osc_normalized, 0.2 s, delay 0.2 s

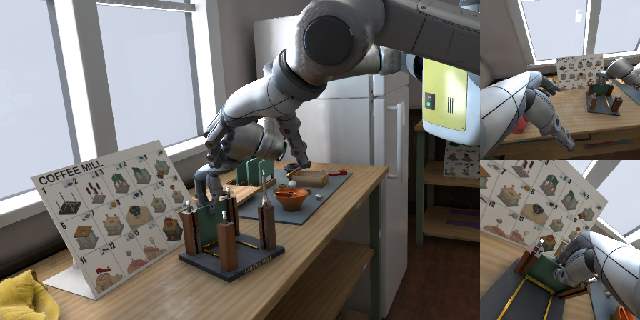R 705 -11 114, 4 -5 -100, 69 -72 7, 0, tips 17 42 134, 26 58 135, 7 58 135, -11 47 60. L 582 419 342, -9 -51 -86, -94 33 -10, 104, tips 9 10 133, 25 -112 135, 6 -113 135, -11 -113 131. Base. Camera 612 1021 473, 1 -97 -23, -100 1 -8

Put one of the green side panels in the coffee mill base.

[0.000, 0.000, 0.000, 0.000, 0.000, 0.000, 0.95, 0.000, 0.000, 0.000, 0.000, 0.000, 0.000, -0.006, 0.007, 0.001, 0.000, 0.000, 0.000, 0.000, 0.000, 0.000, 0.000, 0.000, 0.000, -1.00, 0.000, 0.000, 0.000, 0.000, 0.000, 0.000, 0.000, 0.000, 0.000, 0.000, 0.000, 0.000, 0.000, 0.000, 0.000]
